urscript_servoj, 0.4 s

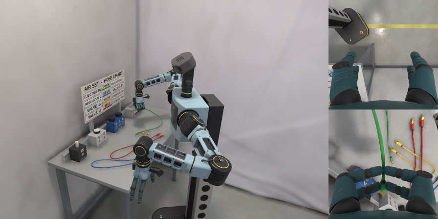R joints 58 112 -72 117 -85 74 75, 303 -497 191, 0 0 -100, -36 93 0, 0, tips 19 -7 106, 19 8 106, -19 11 106, -19 -11 106. L joints 125 107 -117 129 -94 101 84, 317 410 239, 0 0 -100, 50 87 0, 112, tips 19 66 131, 19 -66 131, -19 -66 131, -19 66 131. Torso joints 806. Base. Camera 357 1159 971, -14 -90 -42, -99 14 4
servoj([1.0072, 1.9558, -1.2520, 2.0437, -1.4836, 1.2972, 1.3148]) # right
rq_move(255) # right
set_thumb([0.019, -0.007, 0.106]) # right
set_index([0.019, 0.008, 0.106]) # right
set_middle([-0.019, 0.011, 0.106]) # right
set_ring([-0.019, -0.011, 0.106]) # right
servoj([2.1889, 1.8674, -2.0469, 2.2512, -1.6325, 1.7696, 1.4658]) # left
rq_move(0) # left
set_thumb([0.019, 0.066, 0.131]) # left
set_index([0.019, -0.066, 0.131]) # left
set_middle([-0.019, -0.066, 0.131]) # left
set_ring([-0.019, 0.066, 0.131]) # left
set_torso([0.806])
set_base([0.000, 0.000, 0.0000])

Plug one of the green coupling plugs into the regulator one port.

servoj([0.9870, 1.6975, -1.1288, 2.1119, -1.5824, 1.4099, 1.8930]) # right
set_thumb([0.019, 0.004, 0.097]) # right
set_index([0.019, -0.010, 0.089]) # right
set_middle([-0.019, -0.007, 0.091]) # right
set_ring([-0.019, 0.007, 0.090]) # right
set_base([0.000, 0.000, 0.0001])
